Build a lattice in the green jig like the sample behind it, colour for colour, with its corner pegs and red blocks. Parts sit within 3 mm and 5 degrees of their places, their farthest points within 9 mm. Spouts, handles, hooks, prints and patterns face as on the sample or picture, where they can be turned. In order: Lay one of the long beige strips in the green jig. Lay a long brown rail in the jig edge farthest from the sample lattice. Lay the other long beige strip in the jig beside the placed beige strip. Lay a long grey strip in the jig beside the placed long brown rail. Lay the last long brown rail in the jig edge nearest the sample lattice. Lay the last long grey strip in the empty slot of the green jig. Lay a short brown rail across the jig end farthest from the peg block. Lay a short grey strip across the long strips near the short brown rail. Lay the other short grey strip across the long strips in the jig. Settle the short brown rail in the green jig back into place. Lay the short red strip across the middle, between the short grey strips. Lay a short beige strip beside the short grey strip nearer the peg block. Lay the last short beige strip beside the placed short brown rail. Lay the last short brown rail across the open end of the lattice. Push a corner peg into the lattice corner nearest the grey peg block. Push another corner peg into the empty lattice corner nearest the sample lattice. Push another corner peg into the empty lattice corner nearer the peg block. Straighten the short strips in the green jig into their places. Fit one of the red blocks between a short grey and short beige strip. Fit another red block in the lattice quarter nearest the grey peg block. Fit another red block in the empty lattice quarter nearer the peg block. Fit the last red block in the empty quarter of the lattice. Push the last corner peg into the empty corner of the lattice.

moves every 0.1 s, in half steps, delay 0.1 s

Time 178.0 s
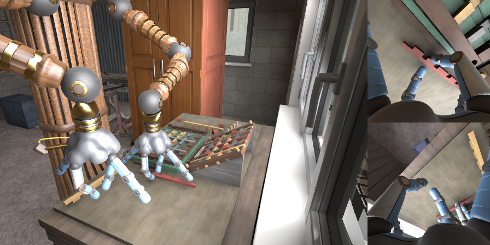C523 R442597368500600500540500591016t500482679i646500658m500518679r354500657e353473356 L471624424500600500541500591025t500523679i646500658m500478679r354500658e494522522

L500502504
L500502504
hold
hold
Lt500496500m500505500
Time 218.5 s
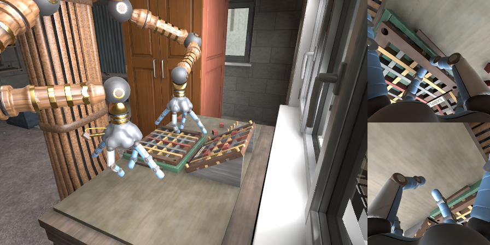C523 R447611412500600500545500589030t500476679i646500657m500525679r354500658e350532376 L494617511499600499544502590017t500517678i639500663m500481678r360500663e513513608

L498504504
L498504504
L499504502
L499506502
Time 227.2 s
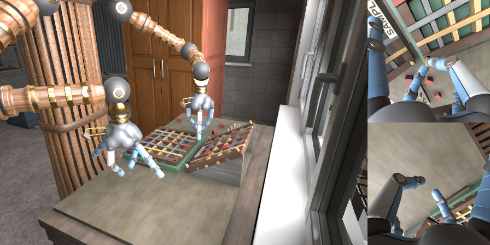C523 R447611412500600500545500589030t500476679i646500657m500525679r354500658e350532376 L519610499500600500400500509004t500512678i626500673m500488678r371500671e508526602

hold
hold
L498500504498500499500
L495500504
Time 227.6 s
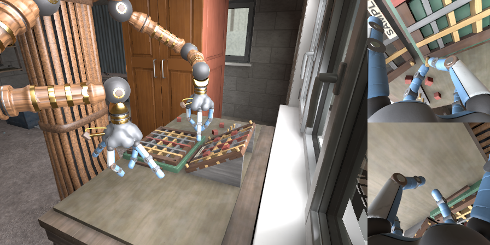C523 R447611412500600500545500589030t500476679i646500657m500525679r354500658e350532376 L519610499500600500400500509004t500512678i626500673m500488678r371500671e508526602

L495504504498500499500
L498506504
L498506504e503496499
L499506502
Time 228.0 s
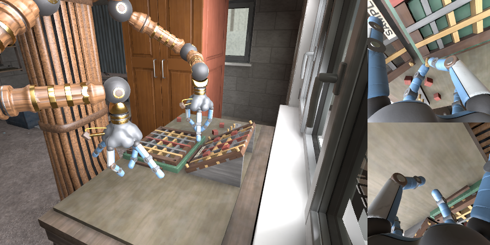C523 R447611412500600500545500589030t500476679i646500657m500525679r354500658e350532376 L518611499500600499400500509004t500511678i626500673m500488678r371500671e507527603

L499508502
L499508502
hold
hold
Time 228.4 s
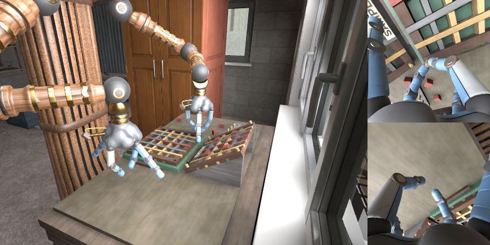C523 R447611412500600500545500589030t500476679i646500657m500525679r354500658e350532376 L518612499500600499400500509004t500511678i626500673m500488678r371500671e507527603

Lt500482488m500526482
L498500504t500494496m500510495
Lt500501500m500499500
L499498502t500501500m500499500
L499490502t500501500m500498500
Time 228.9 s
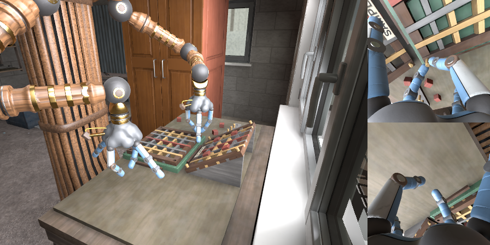C523 R447611412500600500545500589030t500476679i646500657m500525679r354500658e350532376 L518612499500600499400500509008t500513678i626500673m500486679r371500671e507527603

L499480502t500502499m500498499
L499476502
L498476499i501500499r499500499
L498486499t500501501i510500493m500499501r491500494
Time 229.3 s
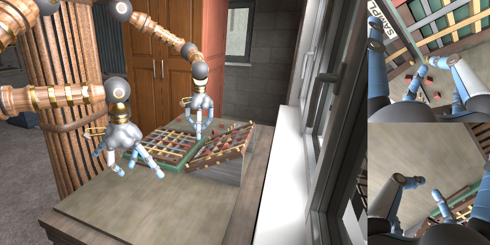C523 R447611412500600500545500589030t500476679i646500657m500525679r354500658e350532376 L518608499501600499400501509011t500515678i626500673m500484678r371500671e508526603

Lt500501501i512500492m500499501r487500490
Lt500501501i513500490m500499501
L499498502i510500492r491500493
Lt500498500i508500493m500503500r494500494
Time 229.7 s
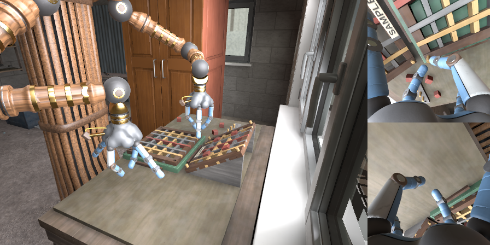C523 R447611412500600500545500589030t500476679i646500657m500525679r354500658e350532376 L518607499500600499400500509014t500517679i638500664m500483679r358500661e508525603

Lt500495500m500505500
Lm500505500
Lt500495500m500506500
Lt500495500m500506500r499500500
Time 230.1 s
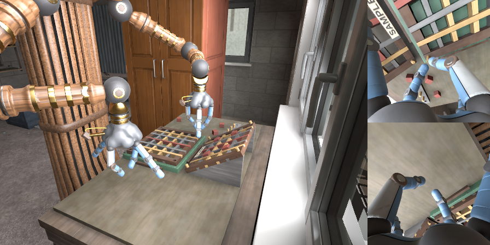C523 R447611412500600500545500589030t500476679i646500657m500525679r354500658e350532376 L518607499500600499400500509004t500511679i644500659m500488679r355500657e508525603

Lt500495500m500506499
L498500504t500497498m500505497
L498506504t500489493i499500501m500517489r504500503
L499512502t500494497i490500508m500510495r509500508
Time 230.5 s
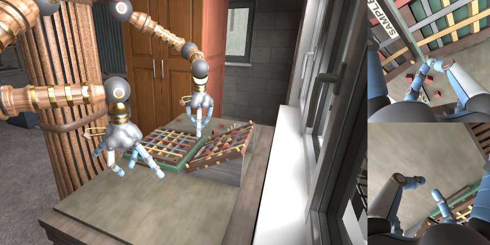C523 R447611412500600500545500589030t500476679i646500657m500525679r354500658e350532376 L518608499500600499400500509000t500508678i644500660m500493678r355500658e508526603

L499514502t500497499i491500507m500505498
L499514502t500498499i495500504r508500506
L498518504t500494496i499500501m500510494r502500502
L498518504t500492496i499500500m500512494r499500499
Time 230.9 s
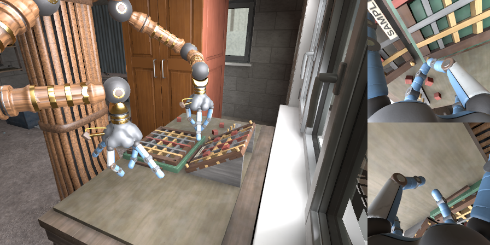C523 R447611412500600500545500589030t500476679i646500657m500525679r354500658e350532376 L518611499500600499400501509000t500508679i637500666m500493679r366500668e507527602

L498518504t500491495i501500499m500513493
L496518503i501500499m500513492e499504497
L496522503t500490494i498500501m500514491e498504495
L496526503t500489494m500515491
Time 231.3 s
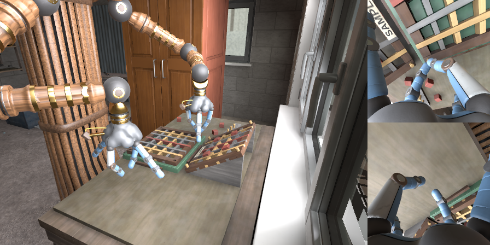C523 R447610413500600500545500589030t500476679i646500657m500525679r354500658e350532376 L519612499501600499400501509000t500508679i636500666m500494678r365500667e507527602

L496526503t500488493i496500502m500516490
Lt500487493i497500502m500517490r497500498
Lt500487492m500518489
Lt500486492i498500502m500519488r498500499
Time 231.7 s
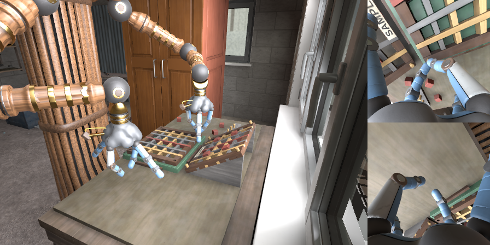C523 R447611413500600500545500589030t500476679i646500657m500525679r354500658e350532376 L519612499501600499400501509000t500508679i631500668m500494678r364500666e507527602

R501496503 Lt500486491i498500501
R499484502 L496512503t500491494i502500498m500512492r498500498
R499468502 L495498504t500502498i511500492m500499498r495500496
R499450502 L498482508499498502500t500509500i514500490m500489500r490500492
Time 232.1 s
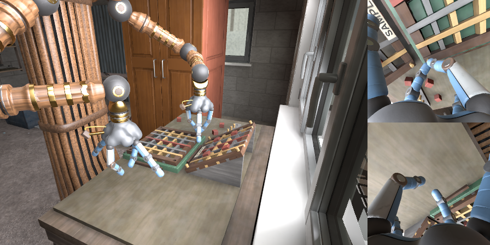C523 R447609412500600500545500589030t500476679i646500657m500525679r354500658e350532376 L519612499501600499400501509000t500508678i631500668m500494678r364500666e507527602

R498440504 L504468514500494500500t500509501i511500492m500489501
R498446504 L514466533500484500500i507500495r495500496e502486526
R498464504 L522478551500474500500r496500496e493492542
R498494504 L530488562500468500500t500501500e484500550
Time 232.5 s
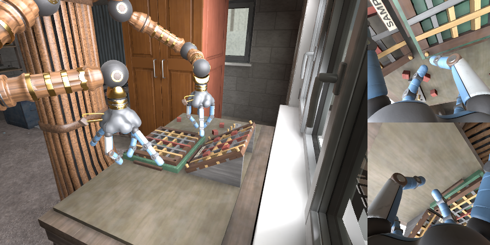C523 R447597412500600500545500589030t500476679i646500657m500525679r354500658e351529373 L521607504500600499400500500015t500517679i646500658m500483678r356500660e507526606

R499516502 L532494566500466500500r498500498e480504548
L535498565502466501500e479506546
R499504502 L540500561502468501500e481504538
L550500550502468501500e486502525
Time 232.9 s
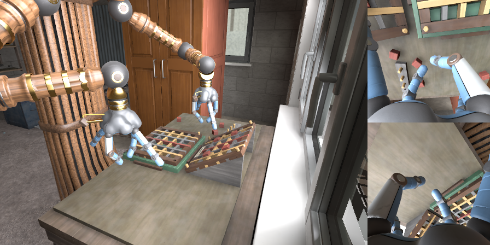C523 R447599413500600500545500589030t500476679i646500657m500525679r354500658e351529374 L530606519500600500404500472016t500518679i645500658m500482679r354500657e502526619

L559498537500470500500e495500509
L564500517500478500500e509494489
L567500498501488498500e521490470
L567500482501496498500e527488455
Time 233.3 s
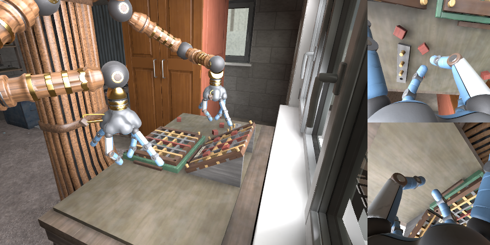C523 R447599413500600500545500589030t500476679i646500657m500525679r354500658e351529374 L542606523499600500410499457016t500518679i645500658m500482679r354500657e501526620

L563502473e528488449
L559510471e525490447
L550518475e518496451
L531524485e509504464
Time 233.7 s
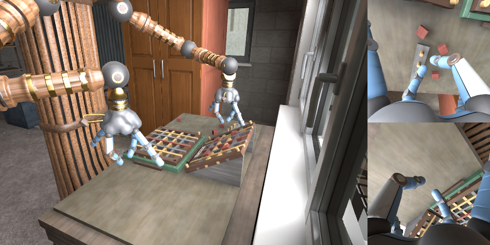C523 R447599413500600500545500589030t500476679i646500657m500525679r354500658e351529374 L556608518499600500410499456016t500518679i645500658m500482679r354500657e507523610

L513526493e502508480
L503518499
hold
hold
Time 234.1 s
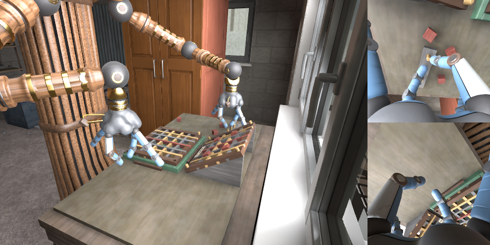C523 R447599413500600500545500589030t500476679i646500657m500525679r354500658e351529374 L559612516500600500410500456016t500518679i645500658m500482679r354500657e508524606

hold
L497506501
L497516501
L499520502
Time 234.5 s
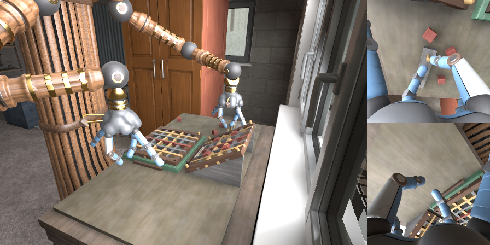C523 R447599413500600500545500589030t500476679i646500657m500525679r354500658e351529374 L559613516500600500410500456016t500518679i645500658m500482679r354500657e508525606

L499520502
L499520502
L498518504
L498510504
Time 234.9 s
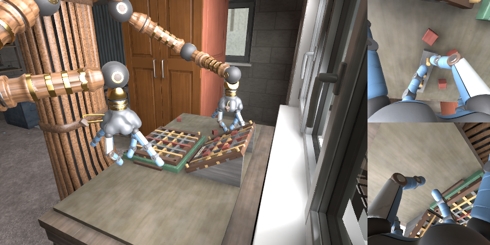C523 R447599413500600500545500589030t500476679i646500657m500525679r354500658e351529374 L559618516500600500410500456016t500518679i645500658m500482679r354500657e507527604

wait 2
Lt500498500m500502500
Lt500495500m500505500
hold
Lt500495500m500505500
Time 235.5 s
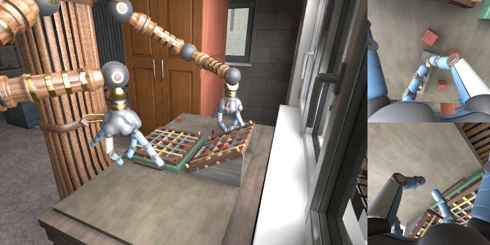C523 R447599413500600500545500589030t500476679i646500657m500525679r354500658e351529374 L559619516500600500410500456012t500516679i645500658m500484679r354500657e507528604

Lt500496498m500506497
Lt500487492i498500502m500520487r506500505
Lt500479485i494500505m500532476r507500506
Lt500476483i490500508m500534473r508500506
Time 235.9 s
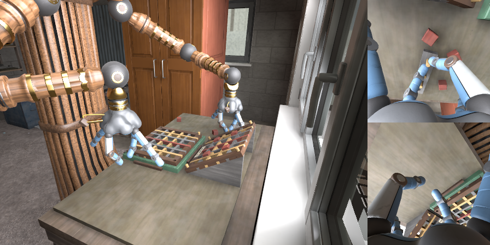C523 R447599413500600500545500589030t500476679i646500657m500525679r354500658e351529374 L559619516500600500410500456006t500512678i644500659m500487678r357500660e507528604

L497496501t500476483i491500507m500534474r508500506
L497482501i492500506r508500506
L499462502i492500505r508500505e510482503
L497436501i492500505r508500505e514470508
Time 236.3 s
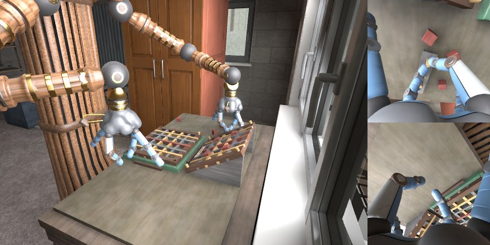C523 R447599413500600500545500589030t500476679i646500657m500525679r354500658e351529374 L559617516500600500410500456005t500512678i633500668m500488678r367500667e507526605

L493416496i493500504r508500505e517466507
L485406485i493500504r508500505e520466502
L475410475i494500503r509500505e520468493
L466426463i494500503r507500504e518474480
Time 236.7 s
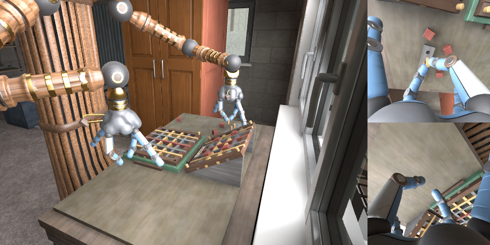C523 R447599413500600500545500589030t500476679i646500657m500525679r354500658e351529374 L558601514501600500410500456005t500512678i625500673m500488678r375500673e510520607

L454448452e515484469
L444472440i495500502r504500501e512498458
L436488430500502500500e508506448
L428496424e506510439
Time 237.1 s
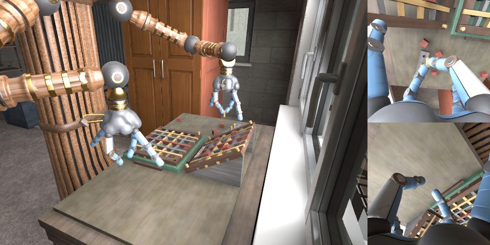C523 R447599413500600500545500589030t500476679i646500657m500525679r354500658e351529374 L548589504501600500410500456005t500512678i619500676m500488678r383500677e513517602

L426498423499502502500e505512434
L426500423e504512431
L426498423e501510428
R499498502 L424498422e499508427
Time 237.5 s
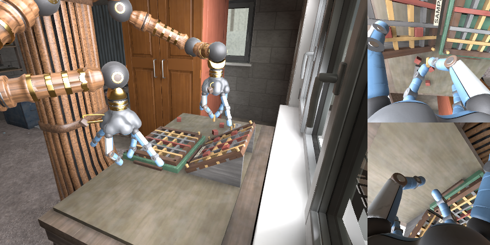C523 R447599413500600500545500589030t500476679i646500657m500525679r354500658e351529374 L533589486500600500410500457005t500512678i616500677m500488678r384500677e514519589

L424498422e497508423
L426500423e493508421
L426498423500502500500e490504419
L426498423e486502417
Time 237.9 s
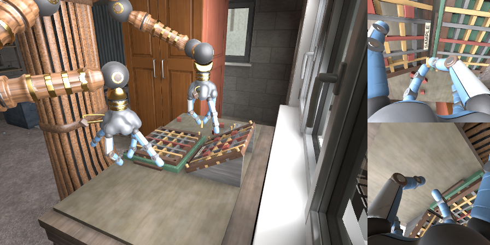C523 R447599412500600500545500589030t500476679i646500657m500525679r354500658e351529374 L517589468500600500410500457005t500512678i616500677m500488678r384500677e514521572

L428500424e484502418
L430504425e481504419
L432510428e476504423
L442528440497502501500e474510435
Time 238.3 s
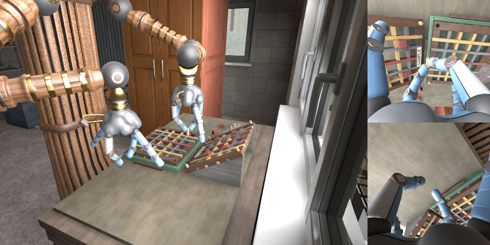C523 R447599412500600500545500589030t500476679i646500657m500525679r354500658e351529374 L501589451500600501409500458005t500512678i616500677m500488678r384500677e510521554

L453548453
L467568468
L478578481498500499500
L490566492e480522487
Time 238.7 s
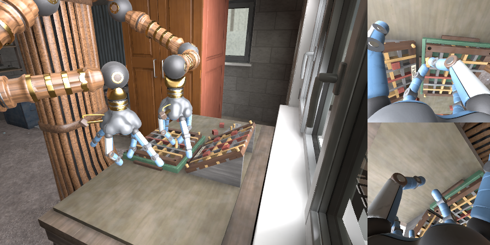C523 R447599412500600500545500589030t500476679i646500657m500525679r354500658e351529374 L491599439499600501409500458005t500512678i616500677m500488678r384500677e504525542

L497544501
L500520504
L498506504
hold
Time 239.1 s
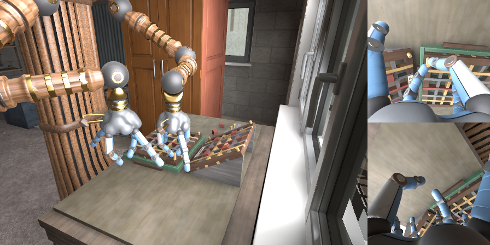C523 R447599412500600500545500589030t500476679i646500657m500525679r354500658e351529374 L489610437500600501409500458005t500512678i616500677m500488678r384500677e501529540

hold
L498500504
hold
L498502504502500501500
L498504504
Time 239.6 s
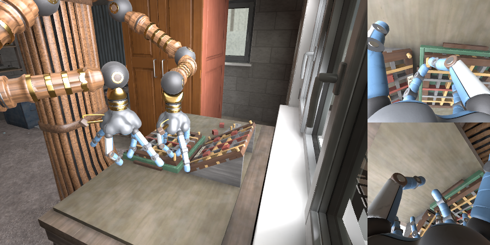C523 R447599412500600500545500589030t500476679i646500657m500525679r354500658e351529374 L489610438500600500409500458005t500512678i616500677m500488678r384500677e501529541

L498506504
L498508504
L499508502
L499508502
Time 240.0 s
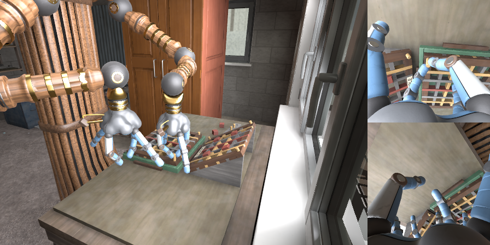C523 R447599412500600500545500589030t500476679i646500657m500525679r354500658e351529374 L489612438499600501409500458004t500512678i616500677m500488678r384500677e500529540

hold
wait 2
Lt500488493m500518489
L498500504t500499500m500501500
Lt500501500m500499500
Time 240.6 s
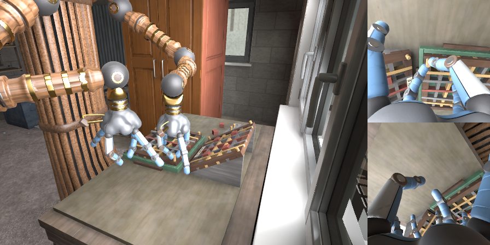C523 R447599412500600500545500589030t500476679i646500657m500525679r354500658e351529374 L489612438499600501409500458005t500512678i616500677m500487678r384500677e500530540

L501498503t500501499m500499499
L501490503t500502499m500499499
L501480503i502500499r498500499
L501476503t500501500
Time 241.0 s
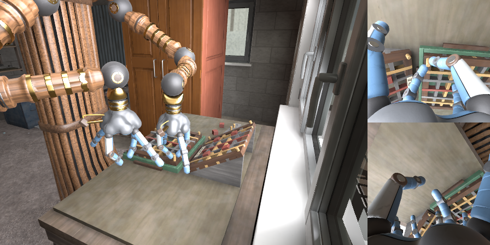C523 R447599412500600500545500589030t500476679i646500657m500525679r354500658e351529374 L489610438499600501409500458011t500515678i616500677m500485678r384500676e501529540

L501476503
Lt500501500i514500492m500499500r487500493
Lt500502501i520500488m500498501r484500491
Li520500488r479500488
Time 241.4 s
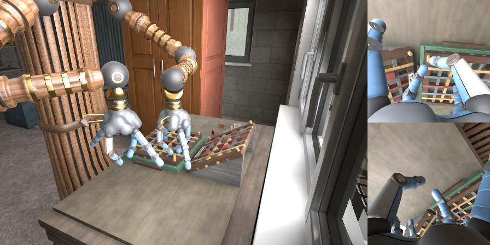C523 R447599412500600500545500589030t500476679i646500657m500525679r354500658e351529374 L490608438499600501409500458013t500516678i629500670m500484678r373500671e501528541

Li515500490r487500492
Lt500498500i510500492m500502500r488500491
Lt500495500m500505500
hold
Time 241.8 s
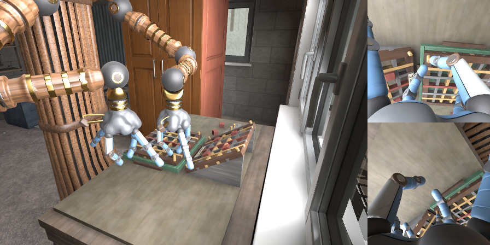C523 R447599412500600500545500589030t500476679i646500657m500525679r354500658e351529374 L490608438499600501409500458012t500516679i644500660m500484679r359500662e501528540

Lt500495500m500505500r497500497
Lt500495500m500505500
Lt500495500m500505500
Lt500498500m500502499
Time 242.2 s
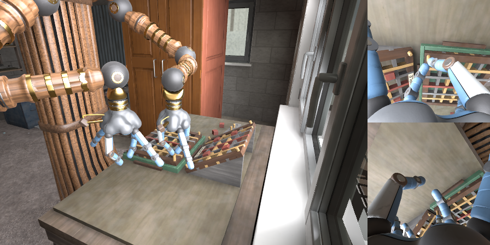C523 R447599412500600500545500589030t500476679i646500657m500525679r354500658e351529374 L490608438499600501409500458000t500509679i645500658m500490679r355500658e501528540

L499504502t500493496i499500500m500511494r502500502
L499510502t500484490i496500503m500524484r508500506e498498495
L498514504t500482489i491500507m500527482e498498495
L498514504t500483489i491500507r508500506
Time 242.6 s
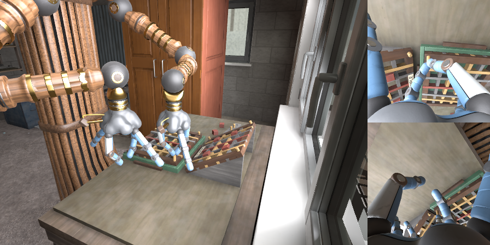C523 R447599412500600500545500589030t500476679i646500657m500525679r354500658e351529374 L490609437499600501409500458000t500506678i639500664m500492678r359500662e501528540

L498518504t500476483i495500504m500536472r508500506
L500520504i498500501r508500505
L501522503i499500500r508500505
L501522503t500477483r508500505
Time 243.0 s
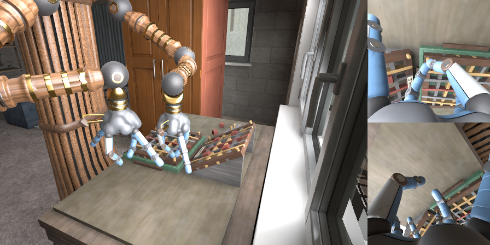C523 R447599412500600500545500589030t500476679i646500657m500525679r354500658e351529374 L489612438499600501409500459000t500505678i630500671m500493678r369500669e500529540

L500522504i495500503r508500505
L500526504i493500504r509500505
L500526504501500498500i493500504r509500504
Lr507500503
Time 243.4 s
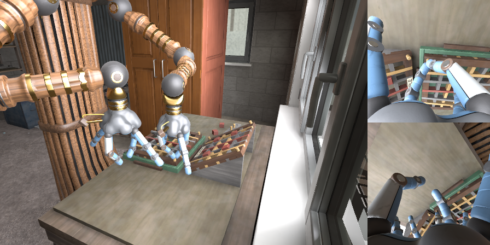C523 R447599413500600500545500589030t500476679i646500657m500525679r354500658e351529374 L489612437499600501409500458000t500505677i624500674m500492678r379500674e500529540

Li497500502
Li497500501
L500524504t500478484m500535472
L500510504t500486489i506500496m500526480r492500497
L499494506t500501497i517500490m500506493r480500489
